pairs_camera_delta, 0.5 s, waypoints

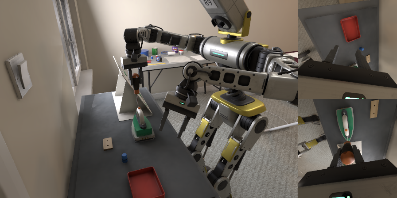R -61 -81 925, 5 90 43, -94 18 -28, 33. L 73 107 659, -33 92 24, -93 -36 9, 54. Base. Camera 574, -4 -90 -43

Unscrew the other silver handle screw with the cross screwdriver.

R: position x=-3 y=-1 z=+1 rotation rx=+3.1 ry=+55.5 rz=+26.8 grip=-32 | L: position x=+0 y=+0 z=+0 | base forward=+0 left=+0 turn_left=+0.0
